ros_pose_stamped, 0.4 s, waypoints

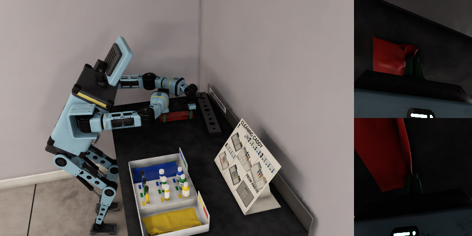R 502 79 15, -1 4 -100, 18 -98 -4, 2. L 684 113 14, -1 3 -100, 17 -98 -3, 2. Base. Camera 552 -1842 1216, 2 85 -53, 100 -3 -2
right_pose: {position: {x: 0.5024, y: 0.0792, z: 0.0150}, orientation: {x: -0.996, y: -0.090, z: 0.002, w: 0.019}}
right_gripper: {position: 0.0023}
left_pose: {position: {x: 0.6842, y: 0.1127, z: 0.0144}, orientation: {x: -0.996, y: -0.087, z: 0.004, w: 0.015}}
left_gripper: {position: 0.0022}
base: {forward: 0.0000, left: 0.0000, turn_left: 0.000}

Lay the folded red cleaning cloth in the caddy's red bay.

right_pose: {position: {x: 0.4841, y: 0.0968, z: 0.1510}, orientation: {x: -0.996, y: -0.090, z: 0.003, w: 0.009}}
right_gripper: {position: 0.0031}
left_pose: {position: {x: 0.6662, y: 0.1302, z: 0.1506}, orientation: {x: -0.996, y: -0.087, z: 0.001, w: 0.001}}
left_gripper: {position: 0.0030}
